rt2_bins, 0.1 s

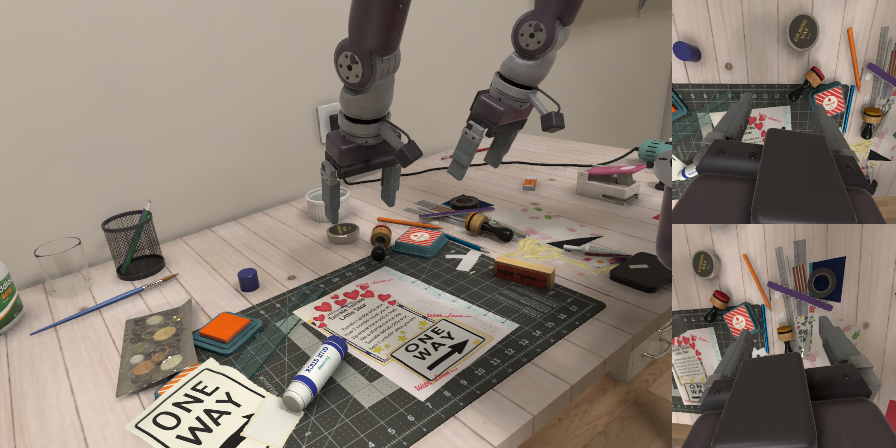R 511 -61 120, 41 12 -91, 11 -99 -8, 94. L 538 165 110, 29 -7 -95, -17 -99 2, 86. Camera -25 565 378, 78 -49 -39, -57 -82 -11

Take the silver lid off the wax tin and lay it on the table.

0 141 130 131 130 114 131 0 143 123 122 127 118 123 22
